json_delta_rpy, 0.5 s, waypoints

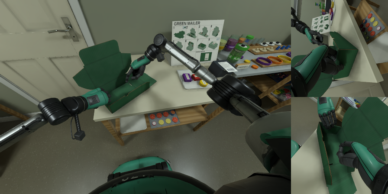R 553 -63 96, -10 5 -99, 12 99 4, 0, tips 33 78 95, 29 110 121, 5 40 64, -10 38 59, -22 37 55. L 459 132 62, 60 12 -79, -27 96 -6, 5, tips 16 -37 124, 21 -59 126, 4 -56 125, -12 -55 121, -27 -54 109. Base. Head -11 45. Camera 137 -15 478, 59 -14 -79, -19 -98 3

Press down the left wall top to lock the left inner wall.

{"right": {"position": {"x": 20.7, "y": -3.3, "z": -70.4}, "rotation": {"roll": -1.2, "pitch": -0.7, "yaw": 4.5}, "thumb": {"thumb_x": 0.0, "thumb_y": -0.7, "thumb_z": -0.3}, "middle": {"middle_x": 0.0, "middle_y": -0.8, "middle_z": 0.4}, "ring": {"ring_x": -0.1, "ring_y": 0.1, "ring_z": 0.2}, "little": {"little_x": 0.2, "little_y": 0.0, "little_z": -0.1}}, "left": {"position": {"x": -0.2, "y": -0.2, "z": 0.3}, "rotation": {"roll": 0.0, "pitch": 0.0, "yaw": -0.1}, "grip": 0.00, "thumb": {"thumb_x": -2.0, "thumb_y": -11.0, "thumb_z": -3.0}, "index": {"index_x": -0.4, "index_y": 6.7, "index_z": -2.3}, "middle": {"middle_x": 0.0, "middle_y": 5.0, "middle_z": -2.0}, "ring": {"ring_x": -0.8, "ring_y": 1.1, "ring_z": -0.5}, "little": {"little_x": 0.0, "little_y": 0.1, "little_z": 0.0}}, "base": {"forward": 0.0, "left": -0.1, "turn_left": 0.0}}
